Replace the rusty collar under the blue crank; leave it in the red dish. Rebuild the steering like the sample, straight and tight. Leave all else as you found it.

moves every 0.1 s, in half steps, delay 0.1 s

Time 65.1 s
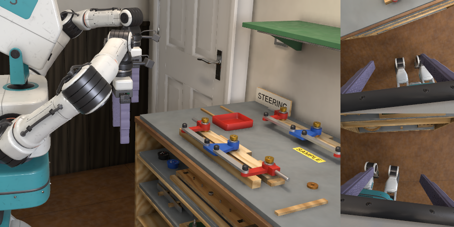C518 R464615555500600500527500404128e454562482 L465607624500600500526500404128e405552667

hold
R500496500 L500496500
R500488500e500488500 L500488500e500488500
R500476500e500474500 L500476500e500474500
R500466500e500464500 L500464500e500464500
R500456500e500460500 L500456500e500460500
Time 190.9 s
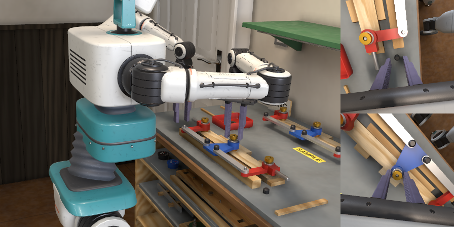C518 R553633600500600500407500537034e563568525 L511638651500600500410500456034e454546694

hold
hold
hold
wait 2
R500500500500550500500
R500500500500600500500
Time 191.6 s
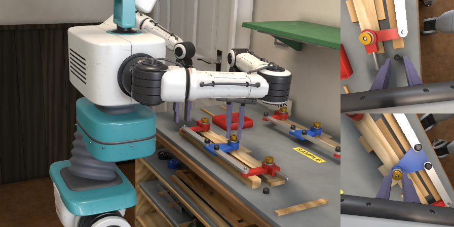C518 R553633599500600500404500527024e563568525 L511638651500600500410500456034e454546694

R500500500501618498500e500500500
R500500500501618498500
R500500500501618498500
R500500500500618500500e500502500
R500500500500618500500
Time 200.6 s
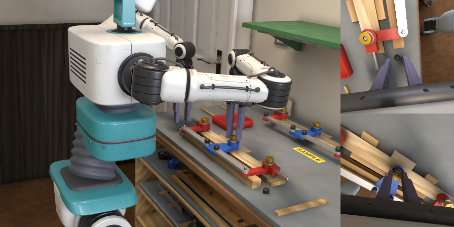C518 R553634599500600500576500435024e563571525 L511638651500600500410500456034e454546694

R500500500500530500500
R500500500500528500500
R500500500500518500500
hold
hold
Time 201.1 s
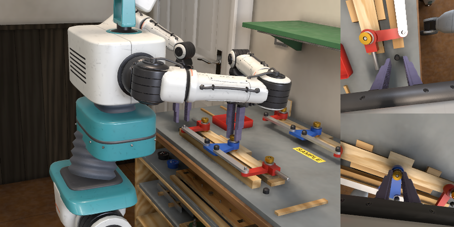C518 R553634599500600500562500421025e563571525 L511638651500600500410500456034e454546694

R500500500500504500513
hold
hold
hold
R500496500
R500480500
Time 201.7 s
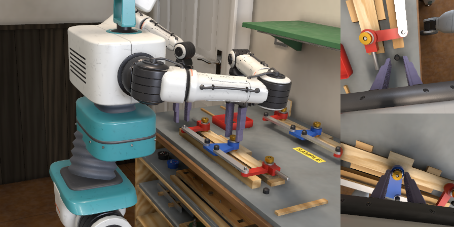C518 R553634599500600500560500420038e563571525 L511638651500600500410500456034e454546694

R502464494500498500500e503474492
R507458468500482500500
R516460441500462500500
R522476418499448502500
R525494403499440502500
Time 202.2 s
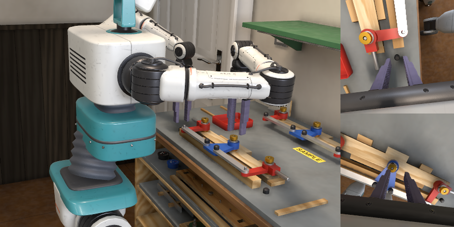C518 R555625593500600501571500430038e564566518 L511638652500600500410500456034e454546694

R526500399499438502500
R527500397500438500497
R526500399498438499500
R526500399498436499500
R526502399497436501500e463494402
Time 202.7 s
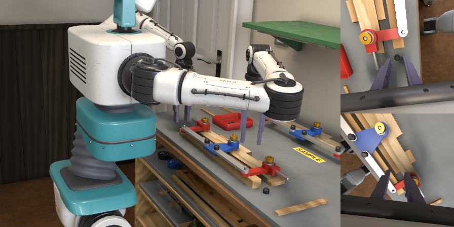C518 R562624565500600501598500480038e561567490 L511638651500600500410500456034e454546694

R526502399499436502500
R526504402499434502500
R522516411498438499500
R516542438498462499500
R508562467498484499500
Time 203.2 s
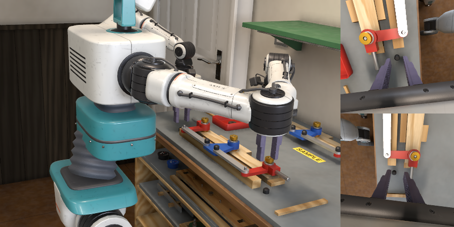C518 R569626538500600501592500539035e549567466 L511638651500600500410500456034e454546694

R503558488
R501542498500498500500
R502520501
hold
R499500502
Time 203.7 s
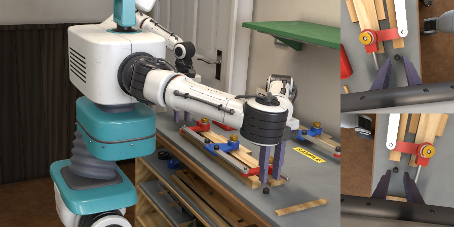C518 R570638534500600500589500546035e546570463 L511638651500600500410500456034e454546694

hold
R498502499 L500502500
R497512498 L500512500
R494524498 L500524500
R493530500 L500532500
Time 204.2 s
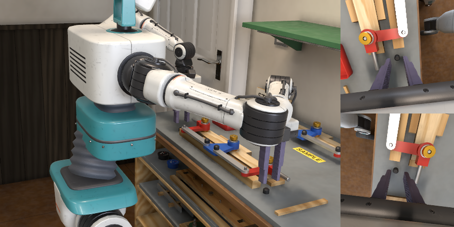C518 R570639534500600500589500546035e545571462 L511639651500600500410500456034e455546694

R494532498 L502532501
R496530499 L500528500
R500522500 L500522500
R500512500 L500512500
hold
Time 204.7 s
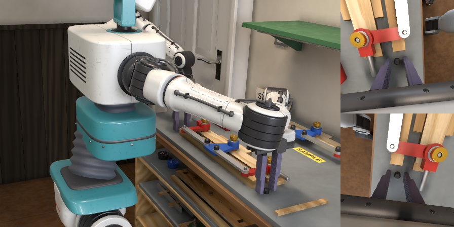C518 R569647534500600500589500546035e545573462 L511647652499600500410499456034e457550694

R500500500
R500500500500500500465 L500500500500500500466
hold
hold
hold
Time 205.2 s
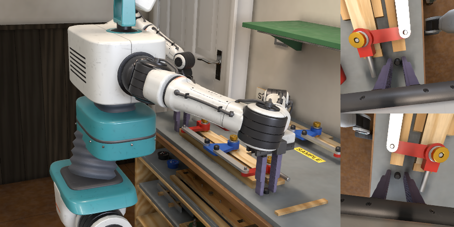C518 R568648534500600500589500546035e545573462 L511647652500600500410500456017e457550694

hold
hold
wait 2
R500482500 L500482500
R502462501 L500462500
R500440500 L500442500
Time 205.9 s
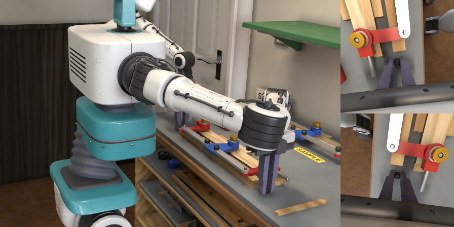C518 R568646534500600500589500546017e545573462 L511646652500600500410500456017e457549694

R500426500 L498428499e481468496
R496420502e507474505 L499420494e483462493
R488424511e511474512 L504424483e494466491
R468448536499502502500e524484529 L508448452e527468482
R448478559 L513476424e554470474
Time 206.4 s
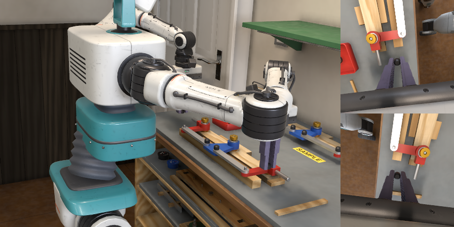C518 R567627535500600500589499546017e546567463 L511627650500600500410500456017e452541693

R443502565500502500500 L514502415
R449518557500504500500 L511518423
R468530536 L508528450
R487532515 L505530479
R495520504 L501520496
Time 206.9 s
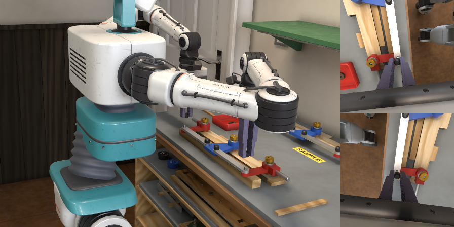C518 R555627549500600499590500544017e554568475 L514627631499600501410500456017e468537685

hold
hold
hold
R505504496 L499506504
R506510492 L496510509
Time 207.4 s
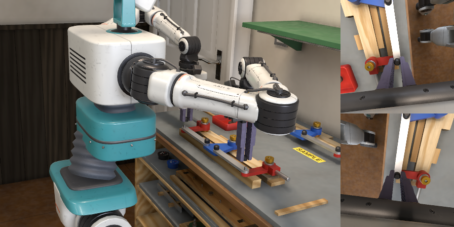C518 R554630549500600500590500544017e554569475 L514630630500600500410500456017e469538685

R506512492 L494512508
R506510492 L495510507
R503512495 L497512505
R501516498 L499516502
R500518500 L500518500e507502497
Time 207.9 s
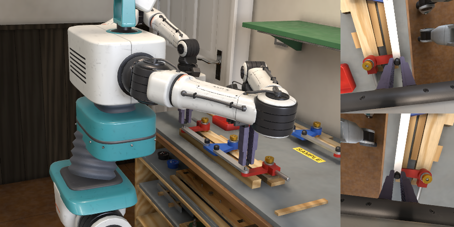C518 R555633548500600500590500544017e553570473 L513633632500600500410500456017e468540687

R500516500 L500516500
R500510500 L500510500
L500504500
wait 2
R500506500 L500508500
R500514500 L500514500
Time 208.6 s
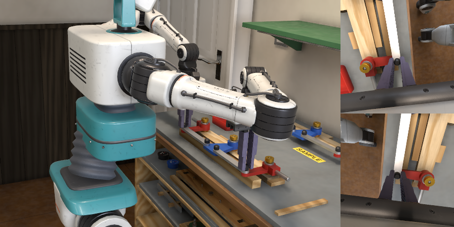C518 R555636548500600500590500544017e553571473 L513636632500600500410500456017e469541686

R500520500 L500522500
R500526500 L500528500
hold
R500526500
hold
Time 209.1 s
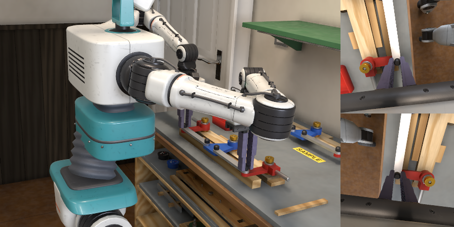C518 R555637548501600500590499544017e553571473 L513637632501600501410501456017e470542686

hold
R500516500 L500516500
R500506500 L500506500
R500498500 L500498500
R500494500 L500494500
R500492500 L500492500
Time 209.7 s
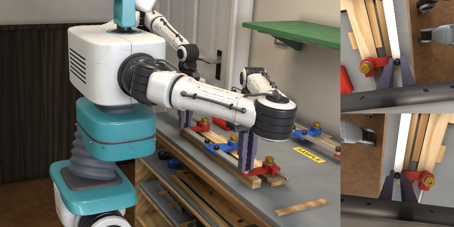C518 R555637548500600500590500544017e553572473 L513637632500600500410500456017e469542686

hold
hold
R500500500 L500500500
R500504500501500498523 L500504500501500498523
hold
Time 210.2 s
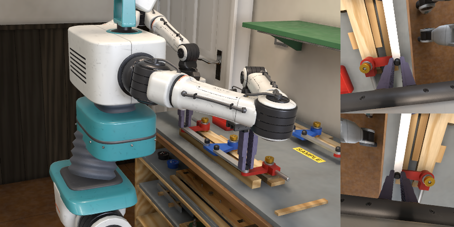C518 R555636548500600499590500544017e553571473 L513636632499600500410499456017e469542687

R500502500 L500502500
hold
hold
hold
R500498500 L500498500
R500482500 L500482500
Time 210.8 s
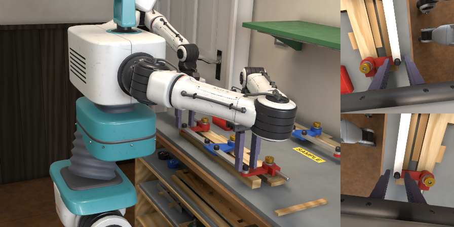C518 R555636548500600500590500544040e553572473 L513637632500600500410500456040e469542686

R499462497500500500509 L499462502500500500509e486478500
R497444493 L493442503e474470502
R495432487500500500538 L487432505500500500538e466470503
R492432480 L478434507e459472506
R491440474500500500520 L473440508500500500525
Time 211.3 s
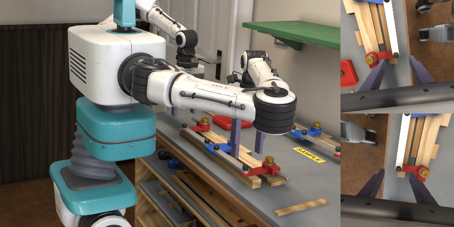C518 R555623546501600500590499544078e552567472 L511623633500600500410500456076e464536687

R493456476 L476456507
R495472482 L484472506
R498488492 L492488504
hold
L500500500
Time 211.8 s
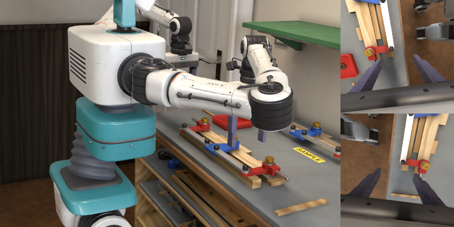C518 R553614541501600500590499544090e550564468 L507614635500600500410500456090e456533689

hold
hold
hold
hold
hold
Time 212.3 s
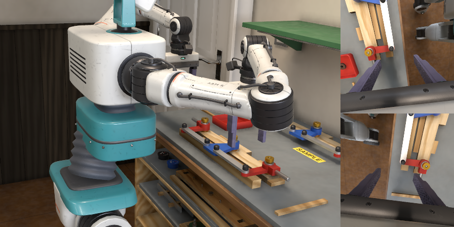C518 R553614541500600500590500544090e550564468 L507614635500600500410500456090e456533688

hold
hold
hold
hold
hold
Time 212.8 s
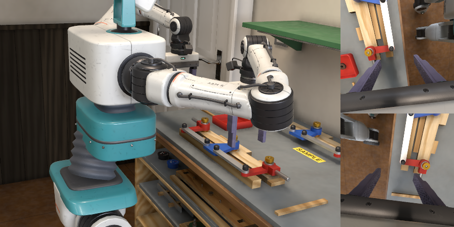C518 R553614541500600500590500544090e550564468 L507614635500600500410500456090e456533688

done
